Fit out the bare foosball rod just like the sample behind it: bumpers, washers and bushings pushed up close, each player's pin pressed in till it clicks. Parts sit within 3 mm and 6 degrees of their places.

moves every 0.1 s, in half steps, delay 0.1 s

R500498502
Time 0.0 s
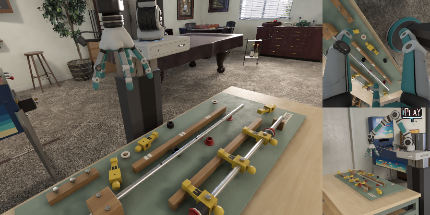C528 R466542388500600500574500568158t500410647i585472647m553573647r447573647l415472647e479421470

B499496500
B497485499
B496475498
B495473498
B497481498
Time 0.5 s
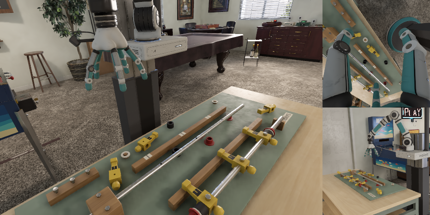C528 R460542384500600500574500568158t500410647i585472647m553573647r447573647l415472647e474421467

hold
hold
hold
hold
hold
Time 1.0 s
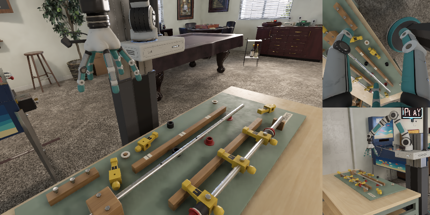C528 R457542382500600500574500567158t500410647i585472647m553573647r447573647l415472647e470421465

hold
hold
hold
hold
Rt500515506i493503503m495494503r505494503l507503503
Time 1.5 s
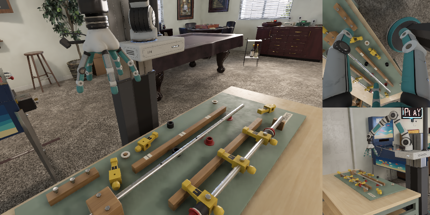C528 R456542382500600500574500567158t500410647i585472647m553573647r447573647l415472647e470421465

Rt500547510i479509508m487482508r514482508l521510508
Rt500577503i457517510m473463510r529464510l542519510
Rt500593481i447521506m466455506r535456506l552523506
Rt500571473i462515502m475467502r526468502l538516502
Rt500538479m487482499r514483499l521509499
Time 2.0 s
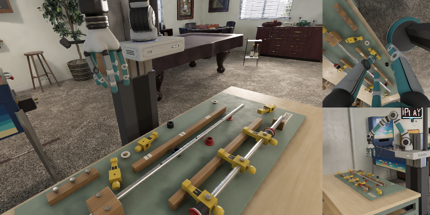C528 R456542382500600500574500567042t500501647i542490657m525535657r477536657l457492657e470421465

Rl507503499
Rt500500501i495501497m497496497r503496497l505501497
Rt500491506i488502486m495493487r503493487l508499487
Rt500487509i494499468m496494469r502492469l508497469
Rt500477514i499497459m501501459r497499461l500494459
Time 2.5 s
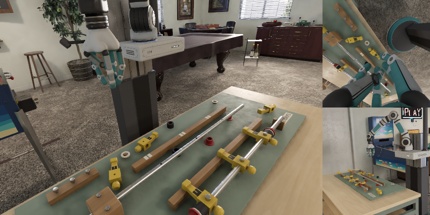C528 R456542382500600500574500567027t500521634i520497648m512518648r489519648l478498648e470421465

Rt500482510i508495467r496504469
Rt500488507i508496483m501506483l493496485
Rt500495503m503504496r498503491
Ri503499498m502502497r499503495l497499497
Rt500502497i493502502m501501496r499502497l506502502
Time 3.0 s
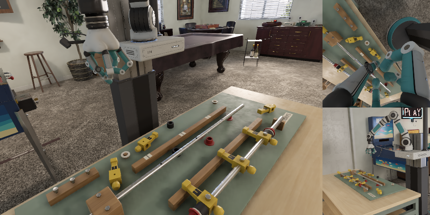C528 R456542382500600500574500567019t500502646i525492609m515521612r485520610l475492612e470421465

Rt500516486i493502502
Rt500516485i493502502l507502502
Rt500515482i493502502l507503502
Rt500510484i493502501l507503502
Rt500508484i493502501l507503501
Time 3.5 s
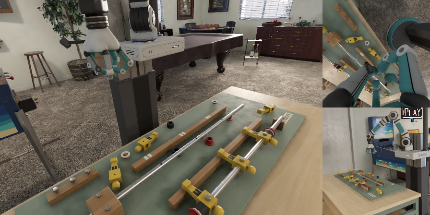C528 R456542382500600500574500567033t500520628i517495612m516522608r484522608l483495615e470421465

Rt500506484i493502501l507502501
Rt500504483i494502501l505501502
Rt500503485i495501502l504500503
Ri497501503l502500504
Ri498500504l500500505
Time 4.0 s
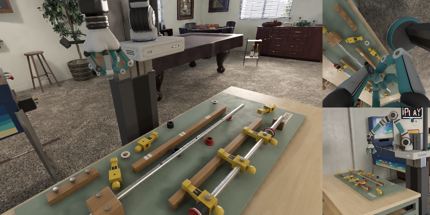C528 R456542382500600500574500567039t500528602i510497617m516522608r484522608l490497619e470421465

Ri500500505l499500505
Ri501500505l498500505
Ri502499505l498499505
Ri502499505l498499505
Ri502499505l498499505
R500498504i502499505l497499505
Ri502499505l497499505
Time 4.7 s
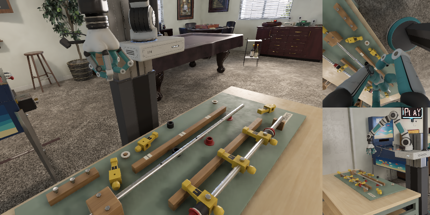C528 R456542382500600500574500567039t500528600i512496626m516522608r484522608l487496629e470421465

Ri502499505l497499505
Ri503499505l497499505
Ri503499505l497499505
R500498500500502500500l497499504
R502500500500506500500i503500504l497499504
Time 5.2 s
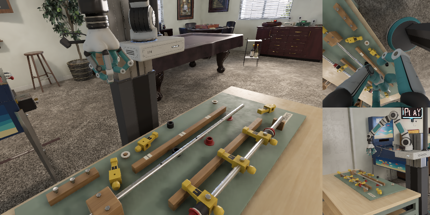C528 R456542382500600500574500567039t500528600i516494635m516522608r484522608l482494638e470421465

R506502502500510500500i503500504l497499504
R512506503500516500500i503499504l496499503
R516508501500524500500i503499503l496499503
R520512501502530500500i503499503l496499503
R522512501502534502500i503499503l497499503
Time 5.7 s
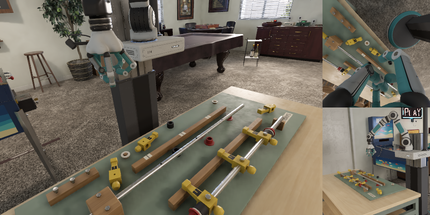C528 R459544382500600501583500555039t500528600i521493640m516522608r484522608l477492643e470422464

R524514501500538502500i503499503l497499503
R524514501500538500500i503499503
R524514501502538500500i503499503
R524514501502538502500i503499503
R524514501500538502500
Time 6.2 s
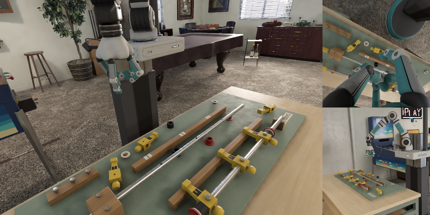C528 R466548382499600502597500523039t500528600i526492645m516522608r484522608l473491647e472423461

R524514501500538500500
R524516501500538500500
R524516501500538502500
R524514501502540502500
R524514501502540502500
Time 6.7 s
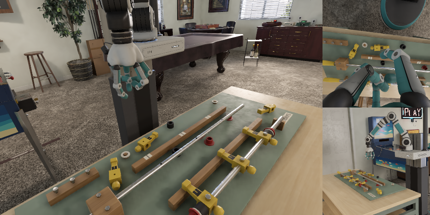C528 R472552382498600503599502488039t500528600i527491647m516522608r484522608l473491647e474424458

R524514501500538502500
R524514501500538502500
R524514501500538502500t500500499
R524514501500538502500
R524514501500538502500t500499500
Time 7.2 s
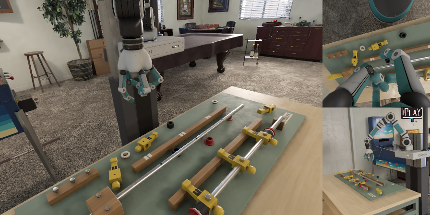C528 R479556382497600505588505453039t500528600i527491647m516522608r484522608l473491647e477426455

R524514501500538502500t500500501
R522514501500538502500
R524514501500538502500
R524514501500538502500
R524514501500538502500
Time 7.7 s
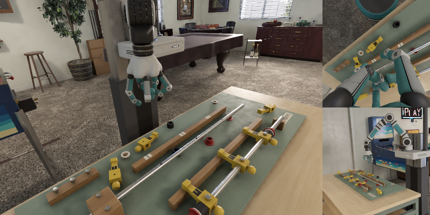C528 R486561381497600506566507425039t500528600i527491647m516522608r484522608l473491647e480428452

R524514501500538504500
R524514501498538504500t500500499
R522514501498538504500
R522512501500538502500
R524514501500538502500
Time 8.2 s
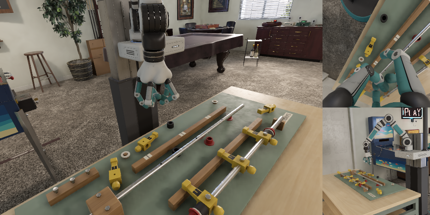C528 R492565381495600507535508407039t500528599i527491647m516522608r484522608l473491647e483430449

R524514501498538504500t500500501
R524514501498538504500
R524514501498538504500
R524514501500538504500
R524514501500538504500
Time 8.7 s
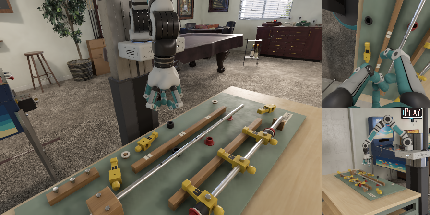C528 R499569381494600507500507400039t500528601i527491647m516522608r484522608l473491647e487433446

R522514501498538502500t500500499
R524514501498538504500
R524514501498538504500
R524514501498538504500
R524514501498538504500t500500501
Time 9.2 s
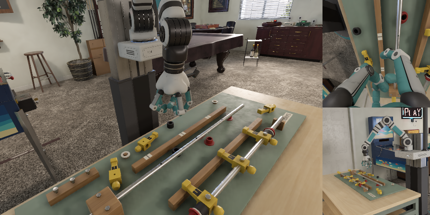C528 R505573381493599508465506407039t500528599i527491647m516522608r484522608l473491647e491436443

R524514501498538504500
R522514501498538504500
R524514501498538504500
R524514501498538504500
R524514501498538504500t500500499
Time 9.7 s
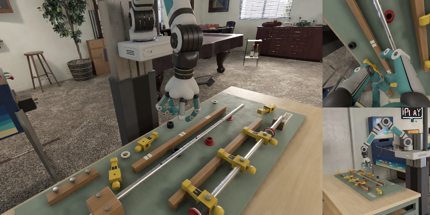C528 R512578381492599509434502425039t500528601i527491647m516522608r484522608l473491647e495440441

R524514499496538504500
R522514501496538506500
R522514501498538506500
R524514501498538504500
R524514499496538504500
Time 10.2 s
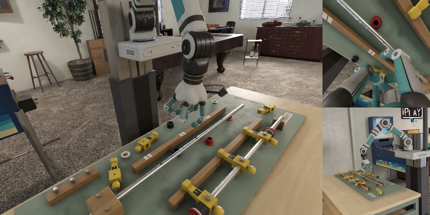C528 R519582381491599510412497452039t500528599i527491647m516522608r484522608l473491647e499443438

R522514501496538506500
R524514501496538506500
R524514501496538504500
R524514499496538504500
R524514499496538506500
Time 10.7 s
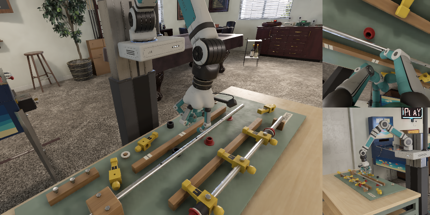C528 R525586381490599510401491487039t500528600i527491647m516522608r484522608l473491647e503447436

R522514501496538506500
R522514501496538504500t500500501
R524514501496538504500
R524514501496536506500
R524514499496536506500
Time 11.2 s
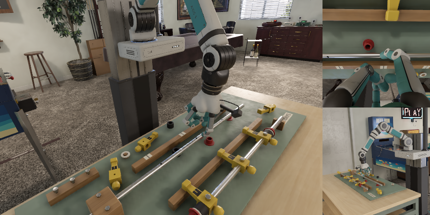C528 R532590380488599510403486522039t500528600i527491647m516522608r484522608l473491647e508452435

R522514501496538506500
R522512501494536504500
R520512501496532504500t500500499
R516510501496528504500
R512508501498522504500
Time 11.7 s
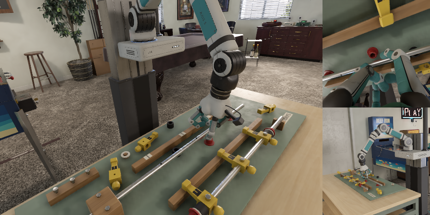C528 R538594380487599511416483552039t500528600i527491647m516522608r484522608l473491647e512457434

R508504502498514502500
R504500500498508500500
hold
hold
hold
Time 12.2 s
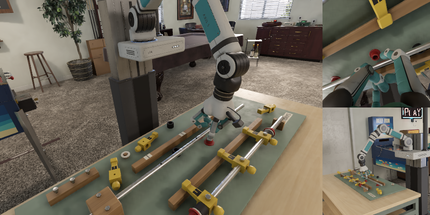C528 R540595380486598511422483560039t500528600i527491647m516522608r484522608l473491647e514458433

hold
R500500502
hold
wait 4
R496496500
hold
